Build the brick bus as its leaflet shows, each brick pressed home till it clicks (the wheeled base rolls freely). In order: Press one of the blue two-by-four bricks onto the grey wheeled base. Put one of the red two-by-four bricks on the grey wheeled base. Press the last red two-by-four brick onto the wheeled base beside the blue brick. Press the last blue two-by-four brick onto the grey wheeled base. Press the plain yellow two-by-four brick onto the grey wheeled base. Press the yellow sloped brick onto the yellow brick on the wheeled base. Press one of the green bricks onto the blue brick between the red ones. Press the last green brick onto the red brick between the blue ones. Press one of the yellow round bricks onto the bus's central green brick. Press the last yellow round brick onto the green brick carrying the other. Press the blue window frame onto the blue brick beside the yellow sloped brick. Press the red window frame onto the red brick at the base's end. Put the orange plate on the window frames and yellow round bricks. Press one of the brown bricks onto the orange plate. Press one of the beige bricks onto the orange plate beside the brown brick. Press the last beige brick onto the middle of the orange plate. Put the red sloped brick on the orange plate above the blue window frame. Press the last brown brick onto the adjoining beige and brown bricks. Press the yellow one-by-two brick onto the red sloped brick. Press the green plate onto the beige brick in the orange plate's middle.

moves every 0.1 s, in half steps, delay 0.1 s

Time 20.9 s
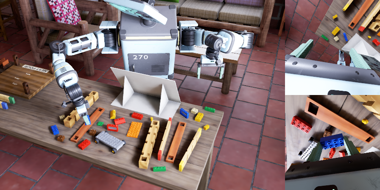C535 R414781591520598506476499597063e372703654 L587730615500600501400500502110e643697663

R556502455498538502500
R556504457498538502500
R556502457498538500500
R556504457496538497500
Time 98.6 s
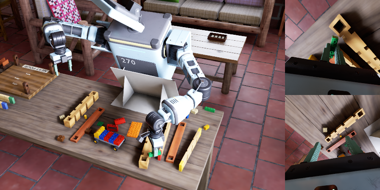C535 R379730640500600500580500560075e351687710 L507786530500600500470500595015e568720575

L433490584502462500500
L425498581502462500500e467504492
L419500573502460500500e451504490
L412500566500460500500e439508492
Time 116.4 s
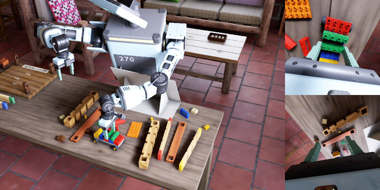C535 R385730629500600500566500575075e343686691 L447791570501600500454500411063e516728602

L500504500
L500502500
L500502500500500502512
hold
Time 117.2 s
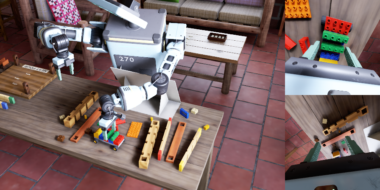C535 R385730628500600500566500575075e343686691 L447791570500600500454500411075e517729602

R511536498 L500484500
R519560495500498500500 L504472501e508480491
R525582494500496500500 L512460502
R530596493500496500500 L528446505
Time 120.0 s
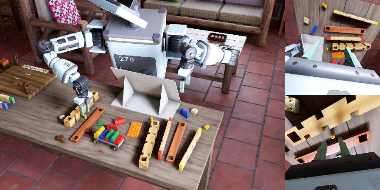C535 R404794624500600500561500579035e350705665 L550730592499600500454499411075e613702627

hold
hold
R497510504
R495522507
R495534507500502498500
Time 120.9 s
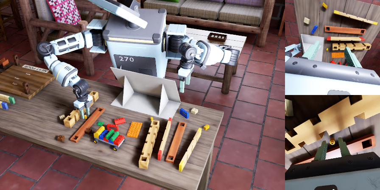C535 R403801625500600500562500579035e350709665 L550730592499600500454500411075e613702627

hold
hold
R500500500500500500465
hold
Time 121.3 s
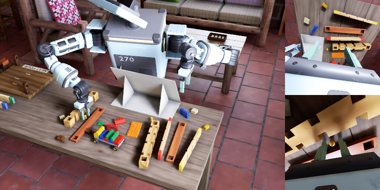C535 R403803625500600500562500579035e350710665 L550730592499600500454500411075e613702627

hold
hold
R500498500
R502494500
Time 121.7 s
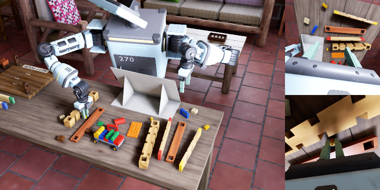C535 R403803625500600500562500579014e350710665 L550730592499600500454500411075e613702627

R503486496
R510474488500498500500e506482487
R522462475500496500500
R537452462500496500500 L500500500
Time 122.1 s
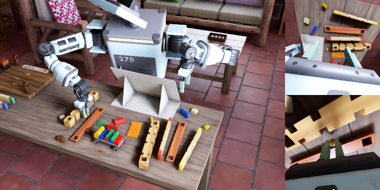C535 R405799623500600500561500579014e351708664 L550730592500600500454500411075e613703627

R550444448500494500500
R557442439502492500500
R562444433500492500500
R564450432500494500500e555476438
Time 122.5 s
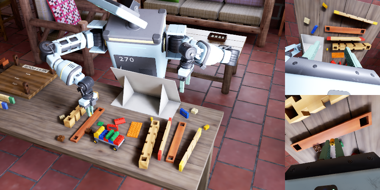C535 R415787611500600501557499582014e357703654 L550730592500600500454500411075e613703627

R565458430500494502500e563476438
R567470426500492502500e569486439
R572482425498492500500e573498441
R572496425498494500500e576510444
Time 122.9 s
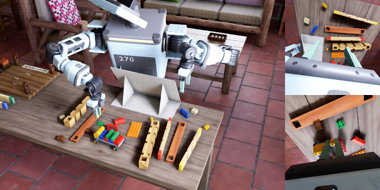C535 R429779596500600501552500585014e370698640 L550730592500600500454500411075e613702627

R572504425498494500500e580518449
R564510432500494500500e578518457
R554512442500494500500
R540510458
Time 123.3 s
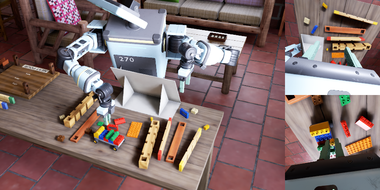C535 R444780581500600501549499587014e387701629 L550730592500600500454500411075e613703627

R525506474498496500500
R510504488
R503506496
hold
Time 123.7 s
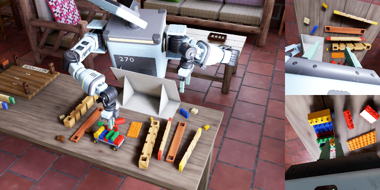C535 R448781576500600500546500589014e395704626 L550730592499600500454500411075e613703627

hold
hold
R500506498
R503510496
R502510498
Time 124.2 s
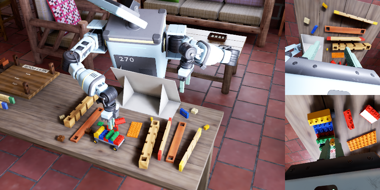C535 R448782575500600500547500589014e395705626 L550730592499600500454500411075e613703627

R502506498
R502508498
R503508496
R502508498
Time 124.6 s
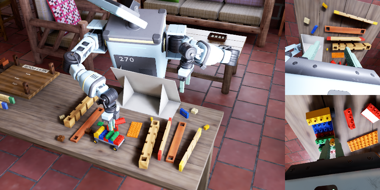C535 R449784575500600500547500588014e396706625 L550730592499600500454500411075e613703627

R500506500
R500510502
R500514502
R500514502
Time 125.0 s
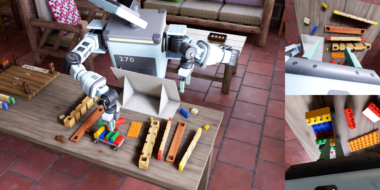C535 R449785575500600500547500588014e397707625 L550730592499600500454500411075e613703627

R500512502
hold
hold
R500508502
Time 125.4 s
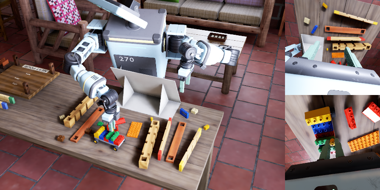C535 R449785575500600500547500588014e397707625 L550730592499600500454500411075e613703627

R500502500
R500502500500500500500
R502502500500500500511
hold
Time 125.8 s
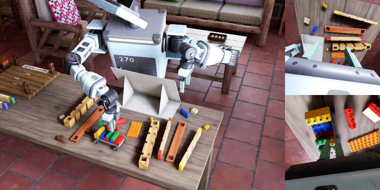C535 R449785575500600500547500588014e397707625 L550730592499600500454500411075e613703627

hold
hold
R500498500
R500490500
R500480500500500500509
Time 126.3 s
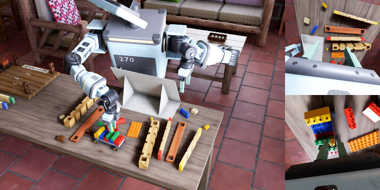C535 R449785575500600500547500588025e397707625 L550730592499600500454500411075e613703627

R500466500e498474502
R498456500
R498456500
R500466502
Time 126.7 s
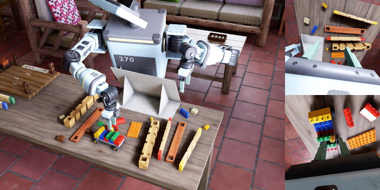C535 R449778575500600500547500589034e396702626 L550730592499600500454499411075e613702627

R500480500
hold
R500500500
hold
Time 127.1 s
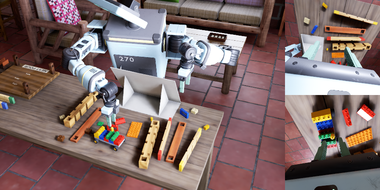C535 R449774575500600500547500589034e396700626 L550730592499600500454500411075e613703627

B500500501
B497501511
B492501528
B488501545
B485502554
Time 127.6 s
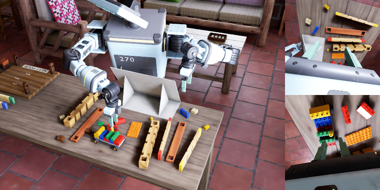C535 R454774574500600500543500590034e399700624 L554730595500600500457500410075e616703633

B485502553
B488502543
B494501525
hold
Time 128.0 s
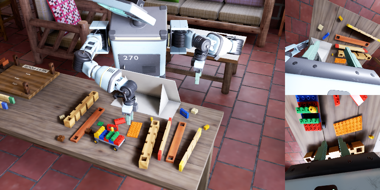C535 R476774577500600500529500596034e414700617 L572730613499600499471499404075e628702658

hold
hold
hold
hold
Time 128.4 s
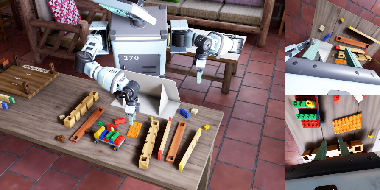C535 R478774577500600500528500596034e415700616 L573730614500600500472500404075e628703660

hold
hold
R503502505500496500500
R510506514500488500500
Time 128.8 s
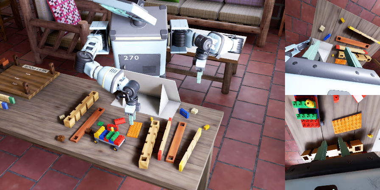C535 R478774577500600500528500596034e415700616 L573730614500600500472500404075e628703660

R518510523500480500500
R523514530500472500500
R528516539500466500500
R533518544500462500500
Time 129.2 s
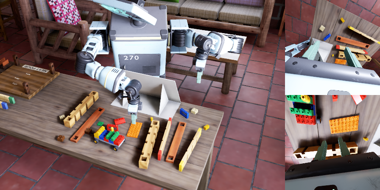C535 R481776581500600500515500599034e416701616 L573730614499600500472500404075e628703660

R535520545500462500500
R535520545502462500500e523504498
R533520546502460500500
R533518546500460500500
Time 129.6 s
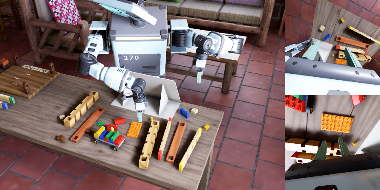C535 R487779590500600500490500600034e420703616 L573730614500600500472500404075e628703660

R533520546500460500500
R533520546500460500500
R533520544500462502500
R533520544500462502500
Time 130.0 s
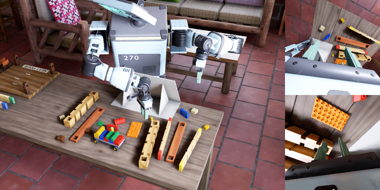C535 R496784601500600500458500591034e424705616 L573730614500600500472500404075e628703660

R533524544500460500500
R531526542500462500500e530510501
R526526537500464500500e530510503
R522526528500468500500e526512502
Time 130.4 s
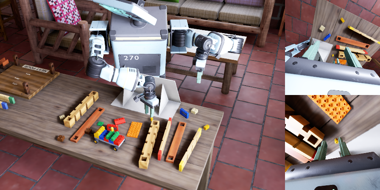C535 R503789610500600500434500575034e431708616 L573730614500600500472500404075e628703660

R517522521502478500500
R510518514502486500500
R505508505
R500508502
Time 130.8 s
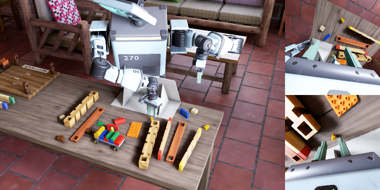C535 R506794615500600500421500562034e436711616 L573730614499600500472500404075e628703660

R500506500
hold
hold
hold
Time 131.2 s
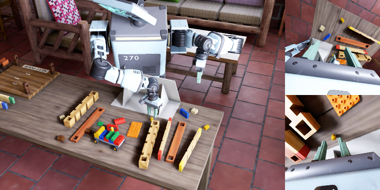C535 R507795615500600500421500561034e436711616 L573730614499600500472500404075e628703660

R496508501
R493518503
R494526501
R496530499
R498528500
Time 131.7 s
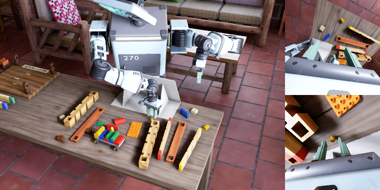C535 R506798615500600500421500561034e436713616 L573730614499600500472500404075e628703660

R500520500
R502510500
hold
R500500500
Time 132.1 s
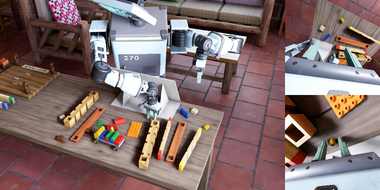C535 R505803615500600500421500561034e436716617 L573730614500600500472500404075e628703660

R500500500500498500466
hold
hold
hold
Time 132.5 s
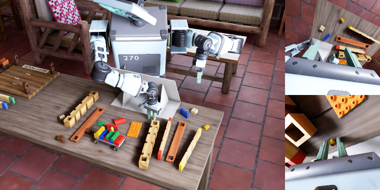C535 R505803615500600500421500561018e436716617 L573730614499600500472500404075e628703660

hold
R498494500
R494486497
R484472487
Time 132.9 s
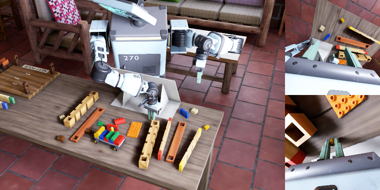C535 R505802615500600500420500561014e436716617 L573730614499600500472500404075e628703660

R471460477
R456450462500498500500e454458494
R441442451500496500500
R431442444500494500500
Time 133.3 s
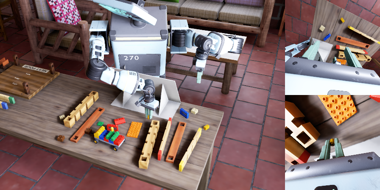C535 R500794610500600500420500560014e429710616 L573730614499600500472500404075e628703660

R425448439500494500500
R422454434500496502500
R420458434500496502500
R420460434502494502500
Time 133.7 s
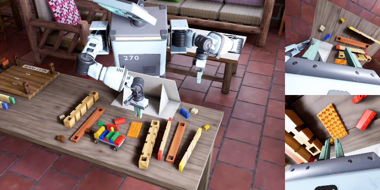C535 R484783598501600500418501557014e414703616 L573730614499600500472500404075e628703660

R418464431e449478514
R418472431500496500500
R417482429500494500500
R416498431500494500500
